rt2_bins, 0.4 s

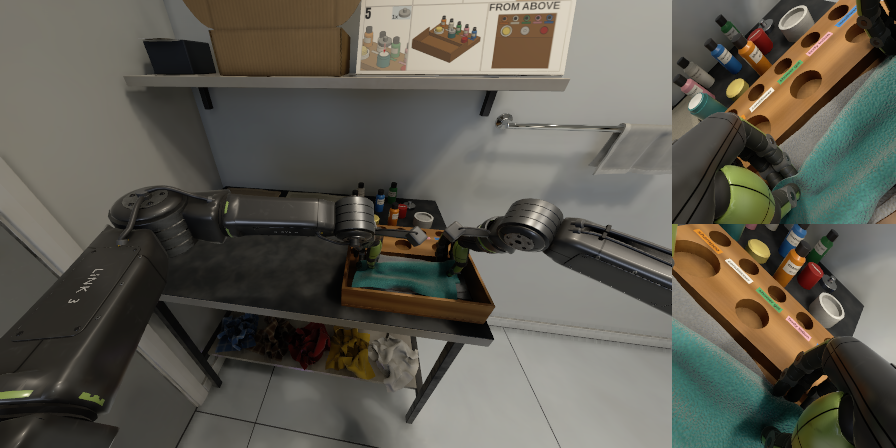R 525 -199 47, -1 4 -100, 98 20 0, 30, tips 15 27 124, 21 70 125, 4 73 125, -13 67 121, -28 69 109. L 511 -21 42, 0 -4 -100, -98 21 0, 1, tips 17 -43 122, 21 -60 125, 4 -59 126, -13 -53 122, -28 -54 109. Base. Head 8 35. Camera 109 11 443, 81 11 -58, 14 -99 0

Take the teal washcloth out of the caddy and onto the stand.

0 130 128 131 128 128 128 123 128 120 128 128 134 128 128 132 128 128 137 128 128 137 128 128 128 128 128 128 128 255 128 128 128 128 128 128 128 128 128 128 128 128 128 128 128 128 128 128 128 128
